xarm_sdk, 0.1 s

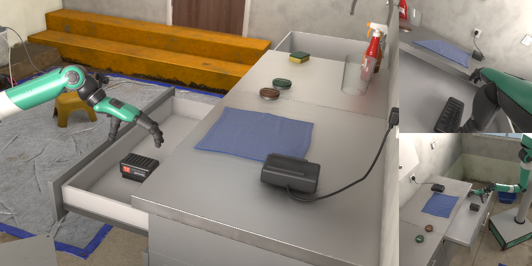R 529 -128 144, 23 -1 -97, 69 -70 18, 119, tips 21 -29 143, 30 148 140, 6 150 140. Camera 244 -1269 815, 36 80 -48, 92 -38 5
arm.set_servo_cartesian([529.3, -128.1, 143.7, 169.8, -8.9, 46.2])
arm.set_gripper_position(850)
arm.move_thumb(21.0, -28.7, 142.8)
arm.move_index(29.6, 147.5, 140.2)
arm.move_middle(5.9, 150.2, 139.9)

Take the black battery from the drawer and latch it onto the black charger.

arm.set_servo_cartesian([533.0, -125.0, 129.9, 169.8, -8.9, 46.3])
arm.move_thumb(21.1, -30.5, 141.5)
arm.move_index(29.6, 149.0, 139.4)
arm.move_middle(5.9, 150.6, 140.0)
